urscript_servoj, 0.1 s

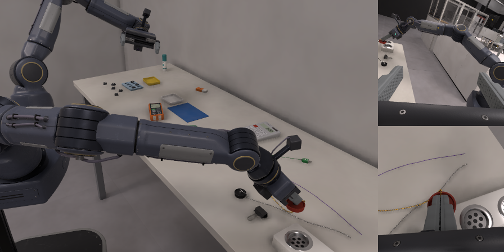R joints 41 62 43 43 138 -39 -22, 744 -483 100, 68 5 -73, 7 -100 0, 0. L joints 24 28 12 91 55 92 76, 457 142 324, -9 -99 -7, -96 7 28, 110. Torso joints 486. Camera 357 -1026 618, 20 86 -47, 97 -23 0
servoj([0.7123, 1.0889, 0.7571, 0.7479, 2.4036, -0.6828, -0.3923]) # right
rq_move(255) # right
servoj([0.4239, 0.4855, 0.2071, 1.5840, 0.9607, 1.6091, 1.3231]) # left
rq_move(0) # left
set_torso([0.486])

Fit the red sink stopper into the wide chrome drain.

servoj([0.7571, 1.1204, 0.8056, 0.6810, 2.4223, -0.7239, -0.4870]) # right
rq_move(254) # right
